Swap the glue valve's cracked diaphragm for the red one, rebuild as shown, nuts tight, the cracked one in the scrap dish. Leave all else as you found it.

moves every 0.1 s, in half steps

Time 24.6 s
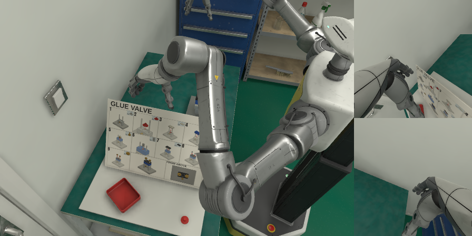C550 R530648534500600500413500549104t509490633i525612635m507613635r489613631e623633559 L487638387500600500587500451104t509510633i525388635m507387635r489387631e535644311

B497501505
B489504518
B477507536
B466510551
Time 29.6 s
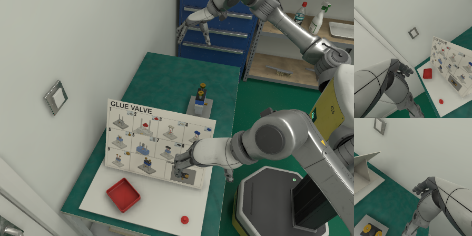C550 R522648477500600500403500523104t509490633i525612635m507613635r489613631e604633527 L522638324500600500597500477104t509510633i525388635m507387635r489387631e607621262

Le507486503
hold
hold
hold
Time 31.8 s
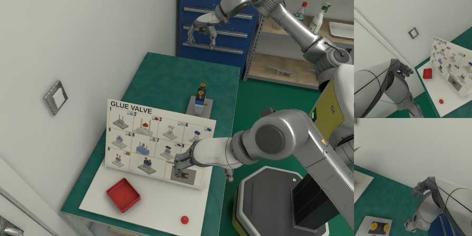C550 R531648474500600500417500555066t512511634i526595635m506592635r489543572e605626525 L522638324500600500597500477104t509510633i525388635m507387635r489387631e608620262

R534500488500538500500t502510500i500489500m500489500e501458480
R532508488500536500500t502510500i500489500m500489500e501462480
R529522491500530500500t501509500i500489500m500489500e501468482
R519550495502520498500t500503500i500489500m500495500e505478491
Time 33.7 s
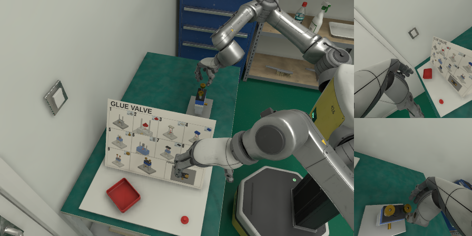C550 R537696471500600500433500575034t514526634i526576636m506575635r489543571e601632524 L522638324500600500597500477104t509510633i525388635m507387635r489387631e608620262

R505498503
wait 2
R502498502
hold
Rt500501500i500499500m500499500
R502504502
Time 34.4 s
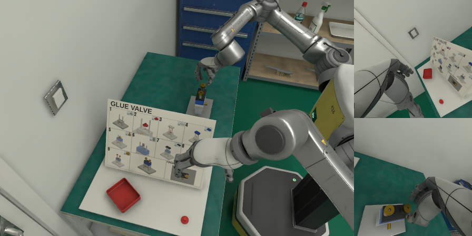C550 R537696472500600500433500575033t515526634i526575636m506575635r489543571e602632525 L522638324500600500597500477104t509510633i525388635m507387635r489387631e608620262

R500512502
R500520500
R500526500
R502522502
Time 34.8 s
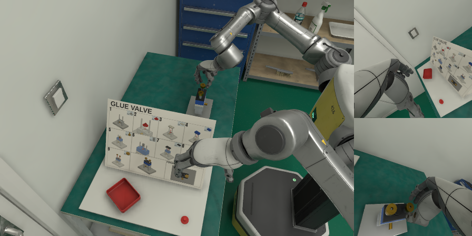C550 R537700472500600500433500575032t515526634i526575636m506575635r489543571e601634524 L522638324500600500597500477104t509510633i525388635m507387635r489387631e608620262

R502514502500508500500
R502506502500546500500e465500463
R502502500500586500500e445472428
R502500498502608500500e443446406
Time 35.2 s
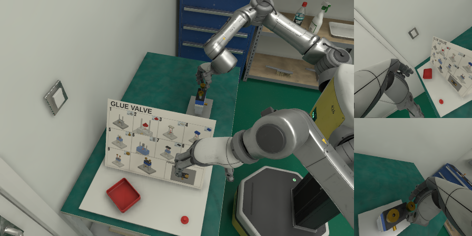C550 R537702472500600499468501595032t515526634i526575636m506575635r489543571e595633518 L522638324500600500597500477104t509510633i525388635m507387635r489387631e609620262

R502496498502614500500e450438399
R502496502502616498500e459444402
R503494504502616500500e466456410
R503496504500614500500e473486436
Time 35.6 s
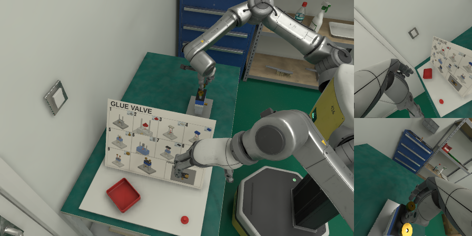C550 R537702471500600501547500588032t515526634i526575636m506575635r489543571e587621499 L522638324500600500597500477104t509510633i525388635m507387635r489387631e608620262

R501496504500614500500
R501498504500614500500
R503500504500616500500
R502500502498614500500e497544527
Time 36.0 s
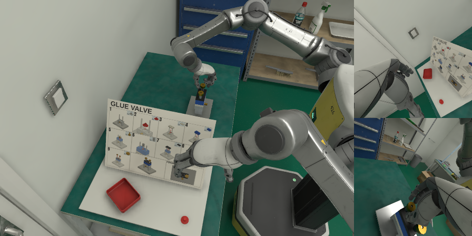C550 R537702472500600501596500527032t515526634i526575636m506575635r489543571e584627497 L522638324500600500597500477104t509510633i525388635m507387635r489387631e608620262

R502498502498614500500
R504498501498614500500
R505498503498616500500
R503498504498616500500
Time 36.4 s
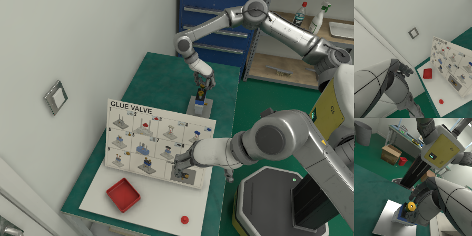C550 R537702472500600501586500448032t515526634i526575636m506575635r489543571e588632508 L522638324500600500597500477104t509510633i525388635m507387635r489387631e609620262

R503498504498614502500
R505498503498614502500
R504496501496608503500
R502496502494572501500
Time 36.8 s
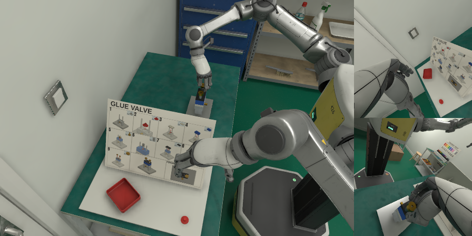C550 R537702472501600502527501404032t515526634i526575636m506574635r489543571e601631524 L522638324500600500597500477104t509510633i525388635m507387635r489387631e609620262

R502496502496530501500
hold
hold
Rm500501500
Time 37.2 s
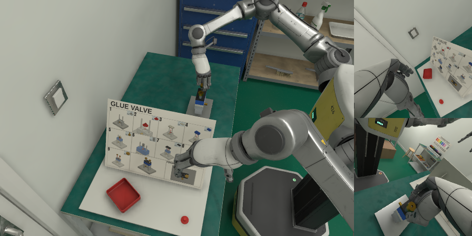C550 R537702472501600500521500402032t515526634i526575636m507574635r489543571e604630526 L522638324500600500597500477104t509510633i525388635m507387635r489387631e608620262

hold
Rt500503500i500495500m500497500
Rt501505500i500494500m500496500
Ri500494500m500495500
Rt501504500i500494499m500495500
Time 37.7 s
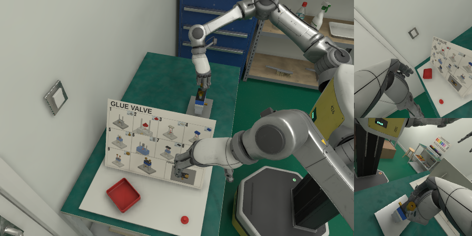C550 R537702472501600500521500402023t515531634i526569636m507571635r489543571e604631526 L522638324500600500597500477104t509510633i525388635m507387635r489387631e608620262

R502498502500498502500t501503500i500494499m500495500
R502498502500496502500t501504500i500494500m500495500
R502498502500488500500t500504499i499498500m500498499
R502500502500478500500t501515496i498493498m500493497r500500497
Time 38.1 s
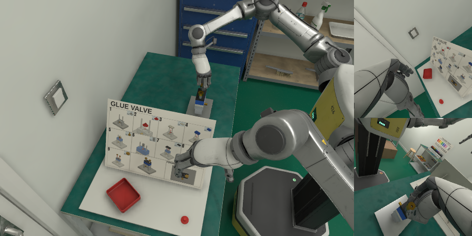C550 R537702472500600500525500403019t515532634i526566636m507568636r489543571e603631526 L522638324500600500597500477104t509510633i525388635m507387635r489387631e609620262

R502500502500454500500t502525491i497489495m499489494
R502498502500424500500t503527490i497487495m499487494r500500497e442514445
R502498502500400500500t503527490i498485495m499485494r500500497
R502498500502392500500t502526490i498485495r500500497
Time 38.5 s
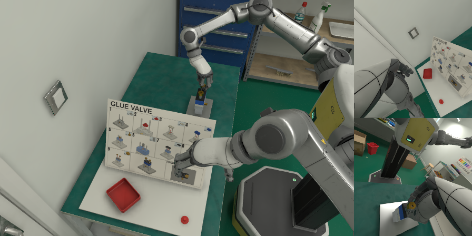C550 R537702472499600499567500426016t516534634i525565635m506567635r489543568e594633517 L522638324500600500597500477104t509510633i525388635m507387635r489387631e608620262

R502498500502392500500t502526490r500500497
R502498502502390500500t502527490r500501497e450492421
R502498502502390500500t502527490m501487494r500501497
R502498502504390499500t502527490r500501497
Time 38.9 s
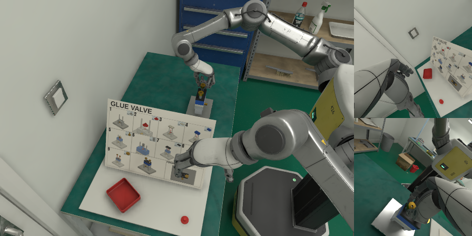C550 R536702472499600499600501494015t516534634i526564635m506567635r489544564e585632503 L522638324500600500597500477104t509510633i525388635m507387635r489387631e608620262

R502498502504390499500t502527490r500501497e485464446
R502498502502390500500t502527490e496446452
R502498502502392500500t502527490r500501499
R502498502502392500500t502527490r500502499
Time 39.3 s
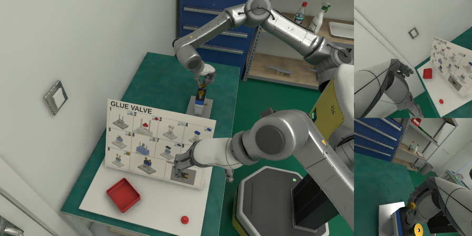C550 R536702472500600499575500566016t516534634i526564635m507567635r489545561e585622495 L522638324500600500597500477104t509510633i525388635m507387635r489387631e608620262

R502498502500392500500t502527490i497487495e522454498
R502498502500392502500t502527490
R502498502500392502500t502527490
R502498502500392500500t502527489e538478546
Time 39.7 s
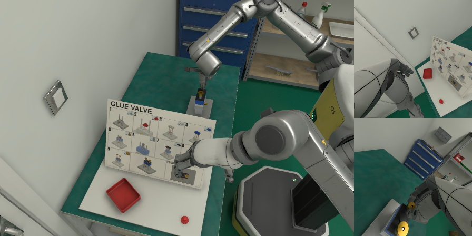C550 R536702472500600500508500600016t516534634i526564635m507567635r489547560e591613498 L522638324500600500597500477104t509510633i525388635m507387635r489387631e608620262

R502498502500392500500t502527489
R502498502500394502500t502528489
R502498502500394502500t502528489
R502498502500392500500t502528489
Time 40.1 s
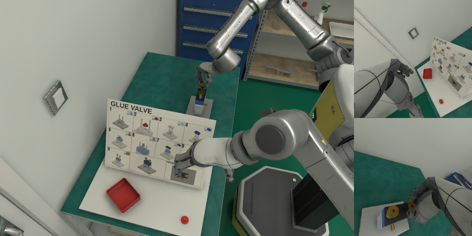C550 R536702471500600501436500577016t516533634i526564635m507567635r489547560e601610511 L522638324500600500597500477104t509510633i525388635m507387635r489387631e608620262

R502498502498392500500t502528490e571512581
R503498504498394500500t502528490
R505498503498398500500t502528490
R504498501496406501500t502528489
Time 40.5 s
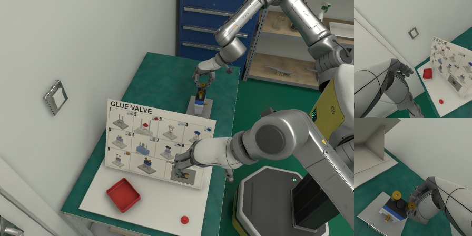C550 R537702471500600502401500511016t516534634i526564635m507567635r489547560e615614527 L522638324500600500597500477104t509510633i525388635m507387635r489387631e608620262

R502498502496416501500t502527490
R503498504496448501500t502527490m499486494
Rt502527490
Rt502527490
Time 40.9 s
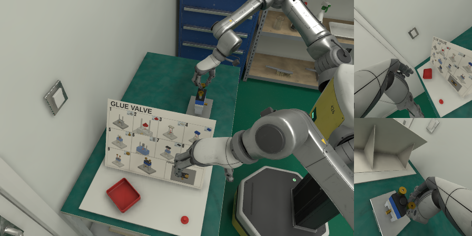C550 R537701471499600501404500471016t516534634i526565635m507567635r489547560e621620534 L522638324500600500597500477104t509510633i525388635m507387635r489387631e608620262

R500498502t502527490
Rt501520493i498490496m499489495
R502498502498502500500t500507498i499497499m500496499
R502498502498506500500t500499500i500501500m500501500e495492493
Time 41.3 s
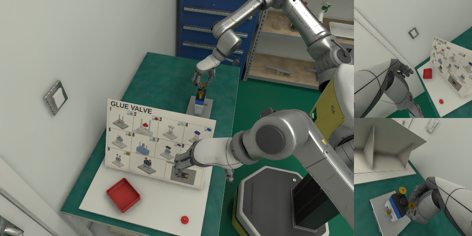C550 R537701471500600500404500472016t516534634i526565635m507567635r489547560e621620534 L522638324500600500597500477104t509510633i525388635m507387635r489387631e608620262

R500498502500516500500
R502498502500528500500i500501500m500501500
R504500501500554500500t500500499m500501500e475480474
R502498502500578500500t500498500i500503500m500503500
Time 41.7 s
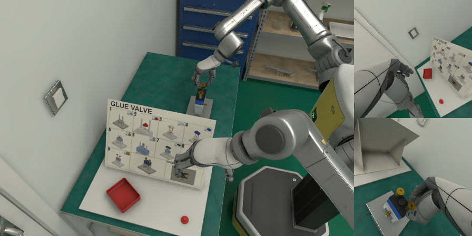C550 R537702472500600499400500493020t516532634i527568636m507569636r489547560e619616531 L522638324500600500597500477104t509510633i525388635m507387635r489387631e608620262

R500498500502596500500t499494500i499508500m500507500r500499503
R500498500502606500500i499509499r500497506
R502498498502610500500i499505500m500503500r500497507e420480412
R502498500502610500500t500499500r500498507
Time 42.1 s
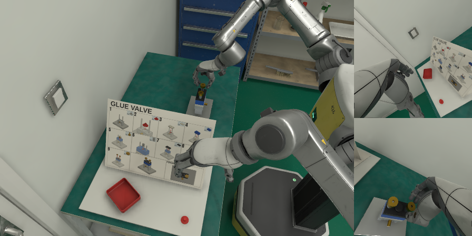C550 R536702472499600498420501560033t515526634i526576635m507576636r489544566e606611518 L522638324500600500597500477104t509510633i525388635m507387635r489387631e608620262

R504498499504610499500r500499505
R504498501502610498500i500499500
R504500499502610498500r500500502e437522430
R502500502502610498500
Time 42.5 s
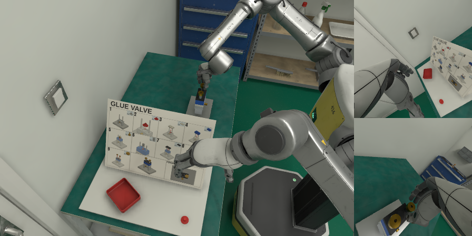C550 R536701472499600499486501599033t515526634i525575636m507575636r489543571e594613504 L522638324500600500597500477104t509510633i525388635m507387635r489387631e608620262

R504500499500610498500
R504500501500610498500
R504500501500610498500e465544474
R502500502498610498500e472540480
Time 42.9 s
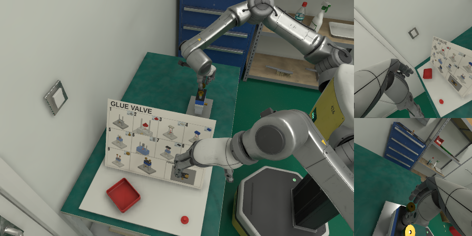C550 R537701472499600500560500580033t515526634i525575636m507575636r489543571e586621497 L522638324500600500597500477104t509510633i525388635m507387635r489387631e608620262

R502500500498610498500
R502500500498610498500
R504500501498610500500
R504500501498610500500
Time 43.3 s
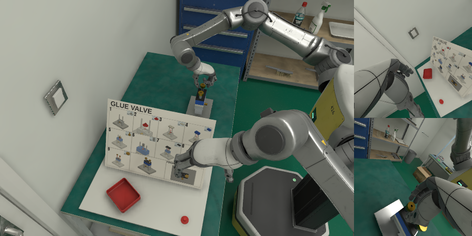C550 R536701472499600501599501515033t515526634i525575636m507575636r489543571e584629499 L522638324500600500597500477104t509510633i525388635m507387635r489387631e608620262

R505500503496610501500e521522551
R502500502496610501500
R502498502496610501500
R502498502496610501500
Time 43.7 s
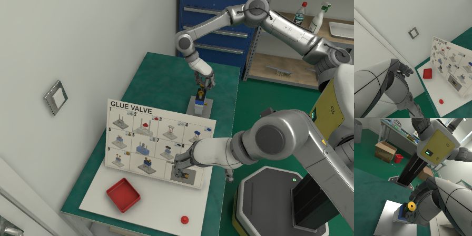C550 R537702472500600502581501441033t515526634i526575636m507575636r489543571e590631511 L522638324500600500597500477104t509510633i525388635m507387635r489387631e609620262

R502496502496612501500
R502496502496612503500
R502498502496610503500e578476566
R502496502496608503500
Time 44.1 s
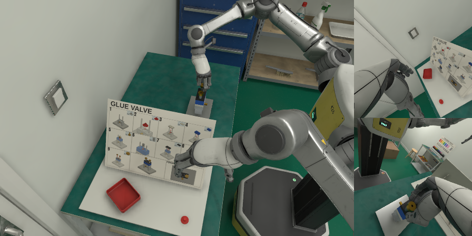C550 R537702472501600502516502401032t515526634i526575636m508574635r489543571e605628526 L522638324500600500597500477104t509510633i525388635m507387635r489387631e609620262

R502496502494580503500
R500500500496538503500
hold
hold
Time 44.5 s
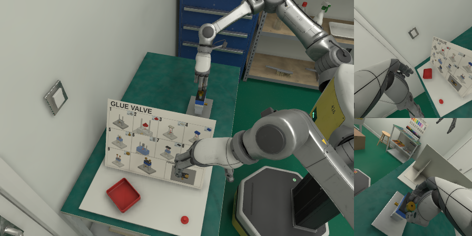C550 R536701472500600500480500402032t515526634i525575636m507575635r489543571e612624530 L522638324500600500597500477104t509510633i525388635m507387635r489387631e608620262

R504498501
hold
hold
R504498499
